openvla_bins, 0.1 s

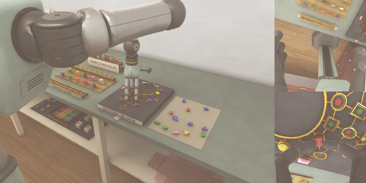R -23 -5 1050, 1 88 47, -5 47 -88, 12, tips 0 -18 129, 23 89 139, 0 12 131, -23 89 139. L -373 -462 936, 1 85 52, 94 17 -29, 126, tips 0 76 145, 23 -74 147, 0 -74 147, -23 -74 147. Base. Camera 589, -1 -85 -53

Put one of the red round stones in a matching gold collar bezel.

128 129 128 128 129 129 0 128 128 128 128 128 128 128 128 128 128 128 128 128 128 128 128 128 128 255 128 128 128 128 128 128 128 128 128 128 128 128 128 128 128
